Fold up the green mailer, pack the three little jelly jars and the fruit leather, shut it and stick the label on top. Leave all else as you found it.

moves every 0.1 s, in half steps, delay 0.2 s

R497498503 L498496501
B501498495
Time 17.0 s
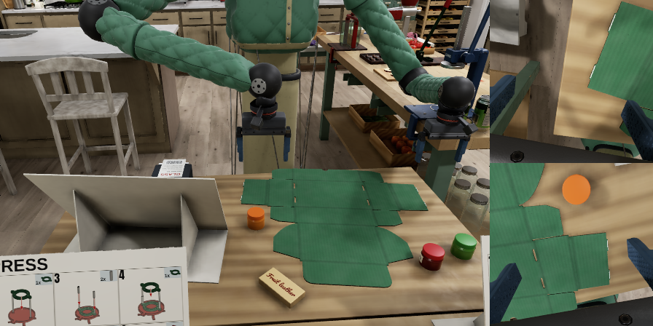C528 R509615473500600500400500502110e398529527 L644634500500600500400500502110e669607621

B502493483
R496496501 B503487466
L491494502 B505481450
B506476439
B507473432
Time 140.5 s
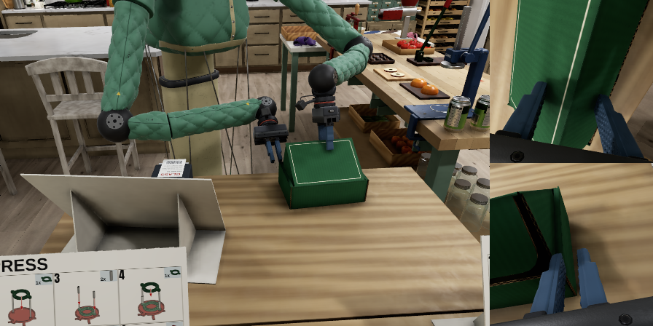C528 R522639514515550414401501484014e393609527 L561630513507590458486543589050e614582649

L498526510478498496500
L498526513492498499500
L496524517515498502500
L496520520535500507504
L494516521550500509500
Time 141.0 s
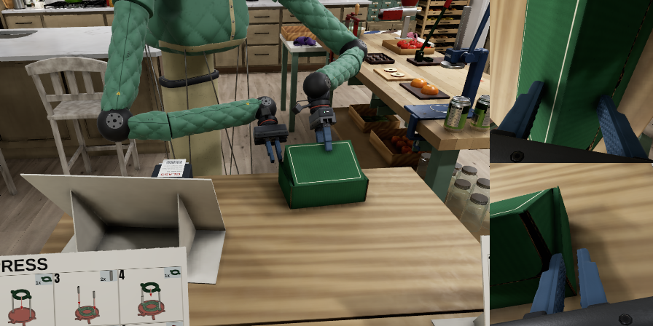C528 R522639514515550414401501484014e393609527 L561632515509584446487555583057e613585656

L496516522559500510512
L496512520562500510500
R494500500 L496514520556500510503
R490490504 L494524524546500507500
R484480509 L495536525536498505500
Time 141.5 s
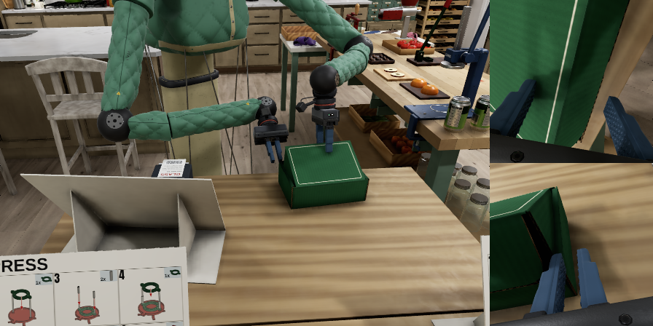C528 R522639514515550414401501484014e393609527 L560630518503599483485517597077e614579640

R482470513 L494554527525498505500
R481468514 L494570529
R487478509 L494580529518500503508
R503500500 L501498502500500500510
L502498499503500500497
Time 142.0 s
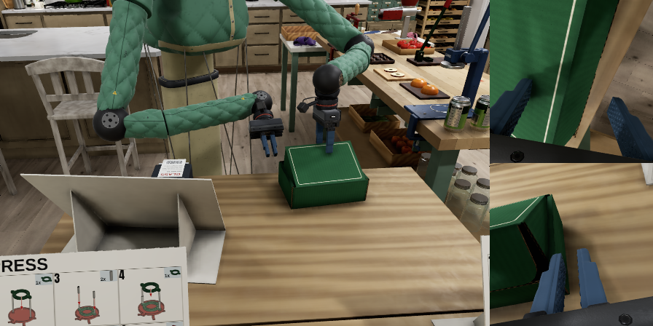C528 R517634516514550415401501484014e389608527 L560630518502599487484513598081e613578639

hold
hold
hold
hold
hold
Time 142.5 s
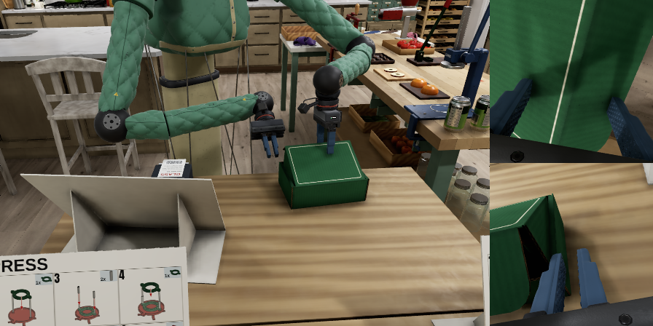C528 R519635515514550415401500484014e390608528 L560630518502599487484513598078e614578639

hold
hold
hold
R502500499
R505500496
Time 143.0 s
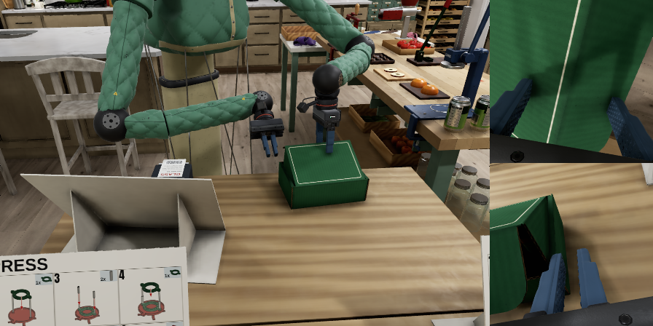C528 R518635516514550415401500484014e390608528 L560630518502599488484512598078e613578638

R511502491
R515506484
R515510484500502500500
R512514487 L500498500497500500497
R508516493e513498497 L502498499494500500500
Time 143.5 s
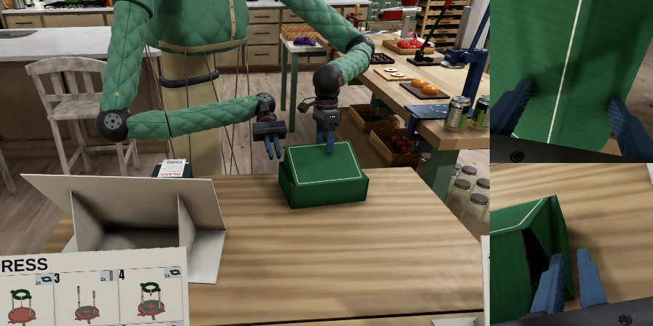C528 R521637512514550414401500484014e392609528 L560630518502599488484512598078e613578638

R503516497 L503496495490502498494
R500510500 L503496492487502498500
R498506501 L502496490485502498495
R498506501 L502498487482500497500
L502500485482500497494
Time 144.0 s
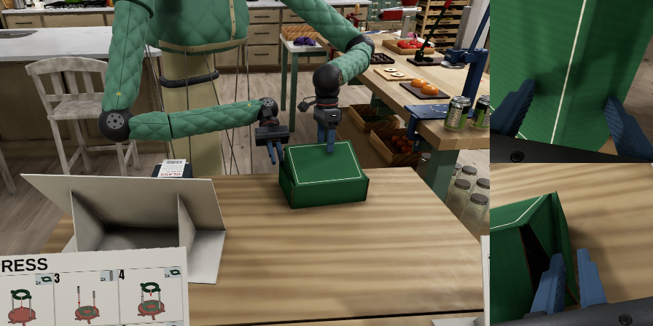C528 R522639511514549414401501485014e393608527 L561629516503598480485520597068e614578641

L502500485482500497500
L502500485482500497491
L502498485482500497500
L501498486482500497495
L501498489485500498496
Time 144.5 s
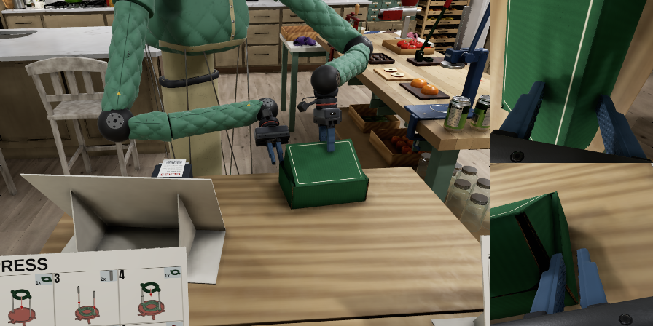C528 R522639511514549414401501485014e393609527 L562629513505594465486535592054e614580645

L501500492490500498500
L499500493493500498500
hold
hold
hold
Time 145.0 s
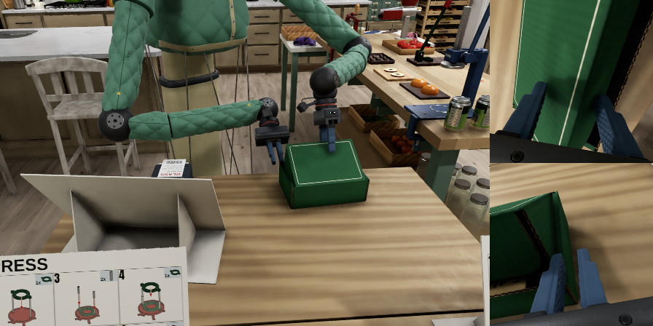C528 R523639511514549414401501485014e393609527 L562629511506590458486543589051e614581647

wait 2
L499500498
L500504500494500500500
L498508501492500499500
L498510501490500498500
L498510501490498498500
L498510501490498498500
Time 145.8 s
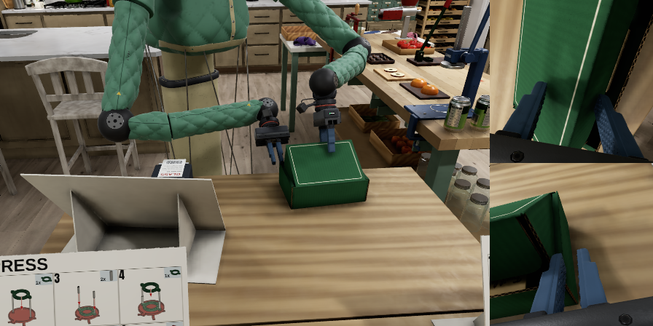C528 R523639511514549414401501485014e393609527 L562631511507589455486546588050e613583649

L498510501490500498500
L498508501490500498500
L498510501489500499500
L498510501489500499500
L498510501490500498500
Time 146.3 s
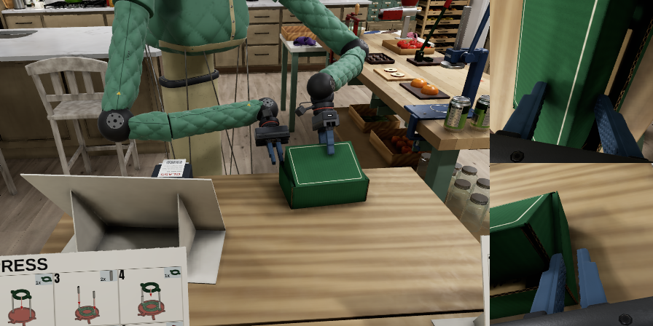C528 R523639511514549414401501485014e393609527 L562633512508585448487553584050e613585654

L498508501490500498500
L497508503490500498500
L497510503490500498500
L498506501493500498500
hold
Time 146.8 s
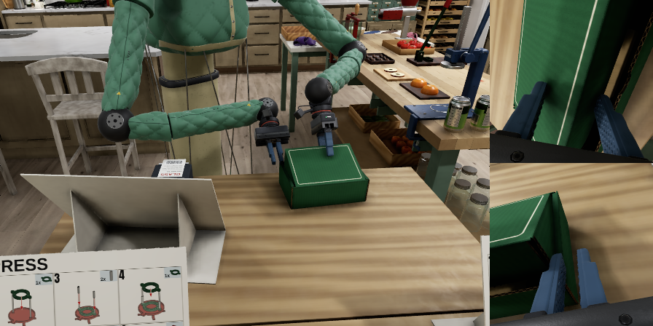C528 R523639511514549414401501485014e393609527 L562636512509580441488560579051e611588658

hold
L498500501504500502500
L498498501510500502505
L498496504520498504500
L498494507530500503509
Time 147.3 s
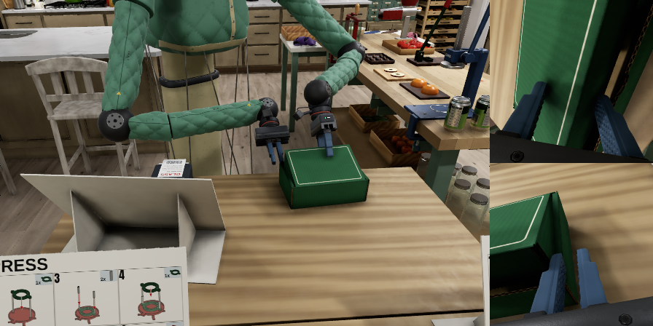C528 R523639511514549414401501485014e393609527 L562636513509580440488560579052e612587658

L497492508539500506500
L496492511546500507516
L495490512549500508500
L496488514548500506507
R495502504 L495488512543500507500
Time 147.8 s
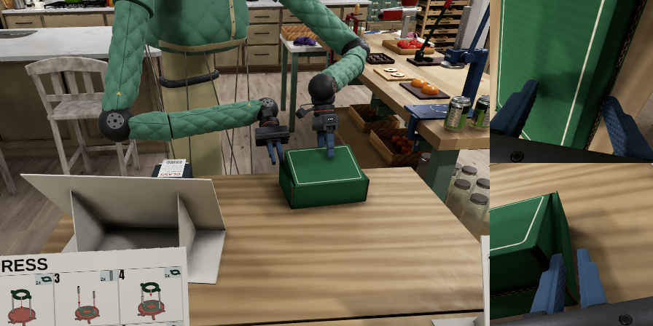C528 R523639511514549414401501485014e393609527 L562635514505593463485537592068e613583648

R491496508 L496494514538500507500
R484484512 L496506514528500505500
R478474514 L496518514515500502500
R479470513 L496526511506500500500
R484474512 L496528511
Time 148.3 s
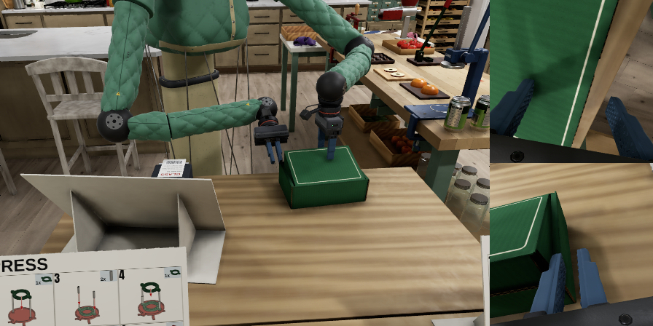C528 R521638512514550414401501485014e391608527 L561635517500600499484501599075e611579634

R491484508 L498526507
L500522506
L500514503
L500508503
hold
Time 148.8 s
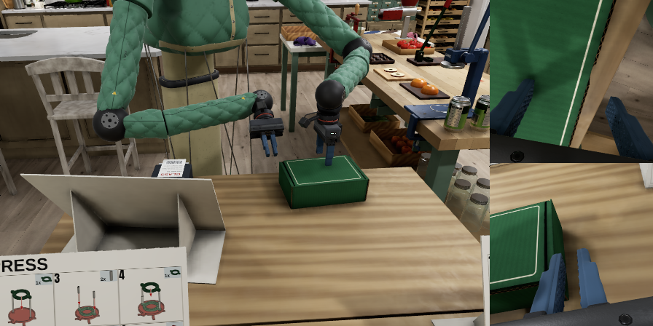C528 R518634514514550414401500485014e389608527 L561641518500600500485500599075e610581635

hold
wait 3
R497498503
R496498501
hold
hold
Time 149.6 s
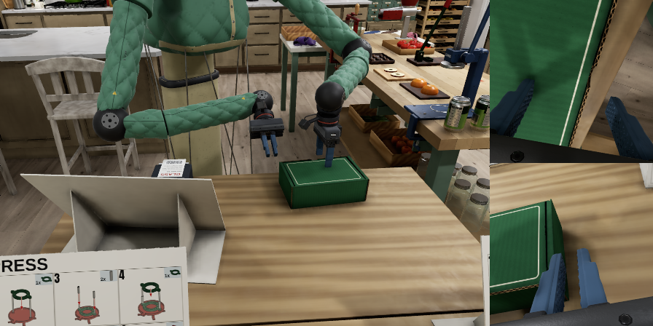C528 R518634514513550414401500485014e389608527 L561642518500600499485500599075e610581635

hold
R475498511494494511500e490486485 L500484503
R448500519486486523516e468474475 L501466502
R415502527478476538500e440460470 L512448489
R389504531473470548500e421450468 L527442476502500499472
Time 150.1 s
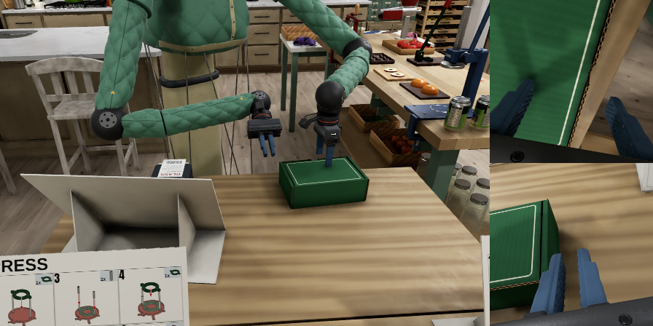C528 R513634515514547413402492480014e385605525 L561639519500600500485500599075e611580635

R376506531468468552500e413440467 L550446454
R376508531468468552500e414438471 L570458437500500500460
R379508531468470552500e415436476 L580464428500500500460
R374508532467468553500e412432481 L581468429500498500460
R376508534465468554500e413430485 L560476447500500500475
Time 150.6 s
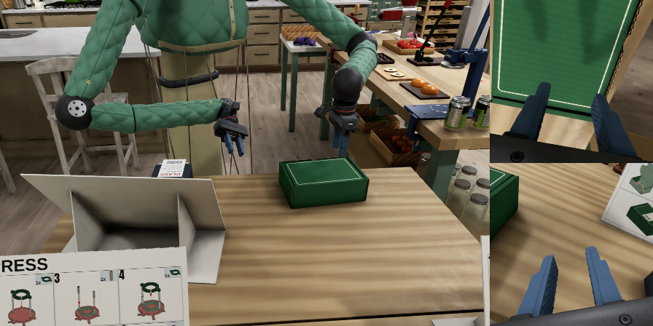C528 R483636523522531407425445464030e363590518 L575627506500600500484500599025e613572626

R374508535467468553500e414428490 L540484470
R374506535467468553500e417426493 L518492487
R376506534467468553500e419424496
R376506534467468553500e422420502
R383508533470470550500e427422505
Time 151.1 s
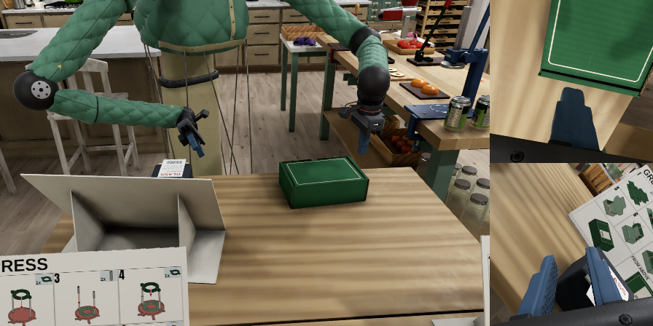C528 R450638532538517409471409471030e340571516 L584624497500600501484499599000e612568621

R403506526474476544500e443434505
R429504519479482531500e460452503
R461502513489490518500
R487500506497496505500
hold
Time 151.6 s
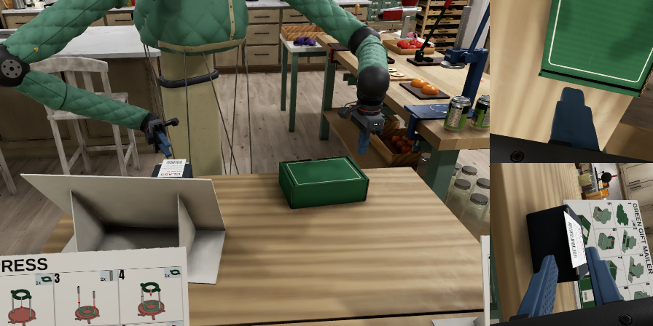C528 R428640537550514415507401488030e326557518 L584624497500600501484499599000e612568621

hold
hold
hold
L500496506
hold
hold
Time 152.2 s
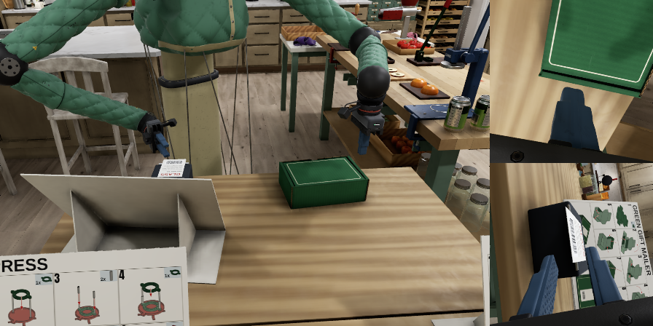C528 R428640537551514415507401488030e326557518 L584624497500600501484499599000e612568621

hold
R511500488
R519502470
R527504455
R532506448
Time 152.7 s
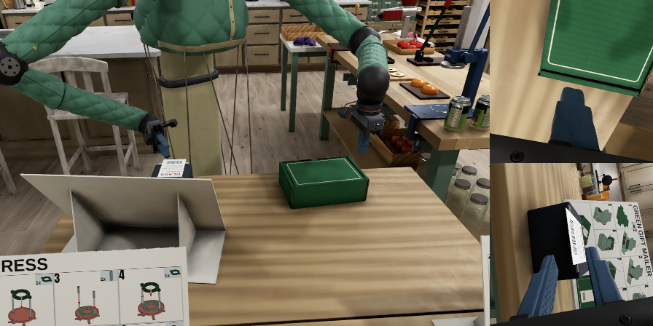C528 R430641534551514415507401488030e327557517 L584624498500600501484499599000e613568621

R529504457
R519502470500500500470e514496485 L501496504
R511500485
hold
L500498503
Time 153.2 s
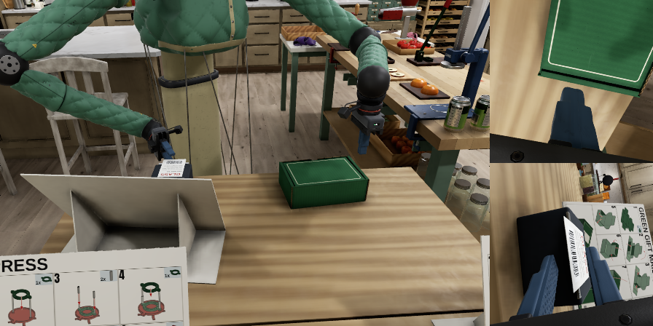C528 R436642524551514415507401488018e329556514 L584624498500600501484499599000e613568621

hold
hold
hold
hold
hold
R500488506
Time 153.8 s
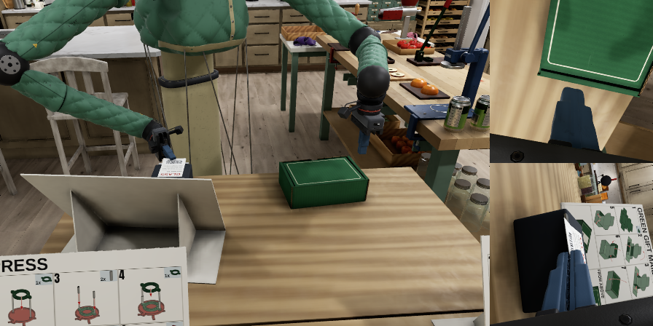C528 R436642524551513415506401488001e329556514 L584624498500600501484499599000e613568621

R501476510
R500458516
R503444519
R519438515
R542446509
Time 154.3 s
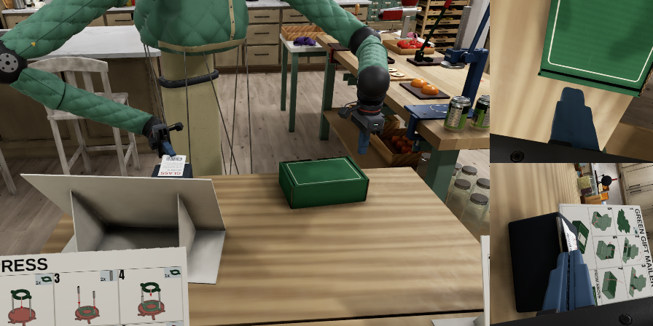C528 R436636526550514415507401488000e326552515 L584624498500600501484499599000e613568621

R575454498e536518477
R604462492498498501500e559536470
R619470487e572546467
R621474487501496502500e579548469
R623476489e582546469
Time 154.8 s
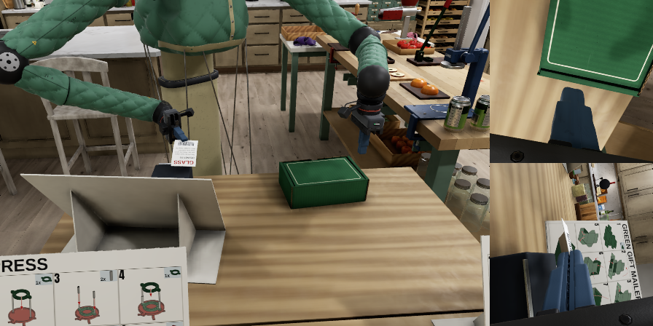C528 R453625525551514415508401488000e336558510 L584624498500600501484499599000e612568621

R623476489501496502500e588546471
R623480489501496502500e594542471
R623486489503496503500e597538471
R626488489505494503500e600534474
R624492487505494503500e601532479
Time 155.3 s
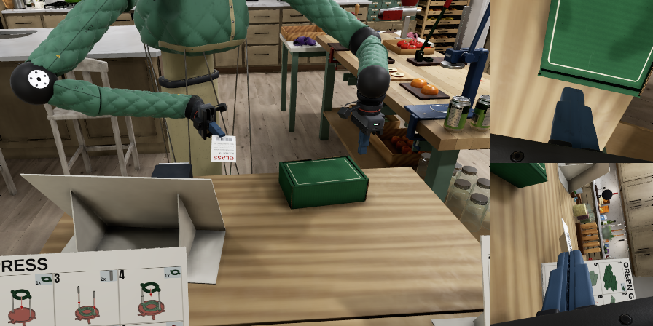C528 R485620521553516417509401487000e359570503 L584624498500600501484499599000e613568621

R626498486505494503500e604528479
R626502486505494503500e606524482
R623506486505492503500e603520484
R620510486507492505500e600516487
R622514484507492505500e600512490
